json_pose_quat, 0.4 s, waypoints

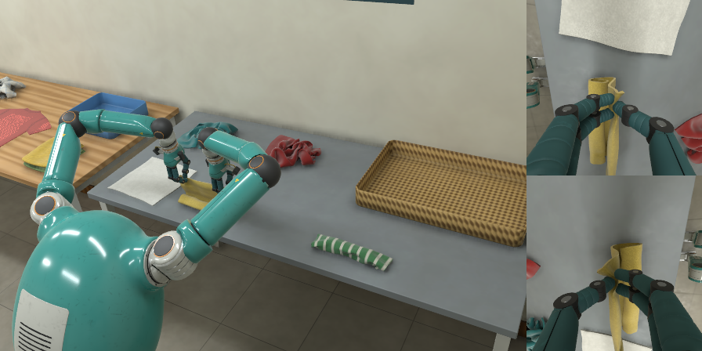R 532 -98 104, 21 1 -98, -98 1 -21, 0, tips 0 -7 143, 12 8 144, -12 8 145. L 533 90 104, 22 0 -98, 98 -1 22, 0, tips 0 6 143, 12 -8 144, -12 -7 144. Base. Camera -638 -1022 1153, 69 45 -56, 49 -87 -10
{"right": {"position": [0.532, -0.098, 0.104], "rotation": [0.079, -0.700, 0.706, -0.071], "gripper": 0.000, "thumb": [0.000, -0.007, 0.143], "index": [0.012, 0.008, 0.144], "middle": [-0.012, 0.008, 0.145]}, "left": {"position": [0.533, 0.090, 0.104], "rotation": [0.076, 0.705, 0.701, 0.078], "gripper": 0.000, "thumb": [0.000, 0.006, 0.143], "index": [0.012, -0.008, 0.144], "middle": [-0.012, -0.007, 0.144]}, "base": [0.000, 0.000, 0.000]}

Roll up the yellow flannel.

{"right": {"position": [0.499, -0.098, 0.096], "rotation": [0.078, -0.700, 0.706, -0.072], "thumb": [0.000, 0.012, 0.132], "index": [0.012, -0.005, 0.138], "middle": [-0.012, -0.006, 0.138]}, "left": {"position": [0.500, 0.090, 0.097], "rotation": [0.078, 0.705, 0.701, 0.078], "thumb": [0.000, -0.012, 0.132], "index": [0.012, 0.005, 0.138], "middle": [-0.012, 0.007, 0.138]}}
